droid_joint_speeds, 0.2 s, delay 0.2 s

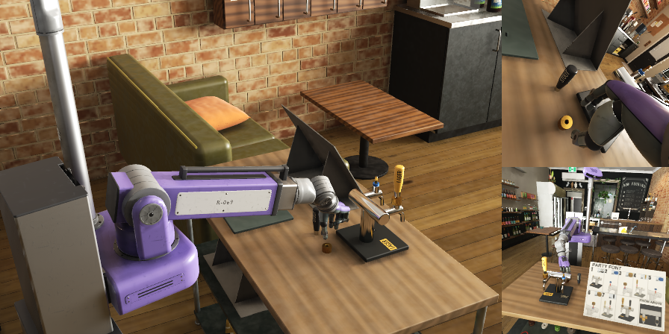R joints 8 77 34 28 -48 -48, 639 -3 861, 0 0 -100, 89 46 0, 48, tips 15 15 122, 24 78 123, 6 78 123, -9 31 78, -18 32 70. Torso joints 681. Base. Camera -367 -1189 1886, 46 76 -46, 84 -54 -4

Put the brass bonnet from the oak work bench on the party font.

[0.00, -0.03, 0.001, 0.01, 0.03, -0.02, 0.50, 0.000, 0.000, 0.000, 0.000, 0.000, 0.000, 0.000, 0.000, 0.000, 0.000, 0.000, 0.000, 0.000, 0.000, 0.000, 0.000, 0.000, 0.000, 0.00]
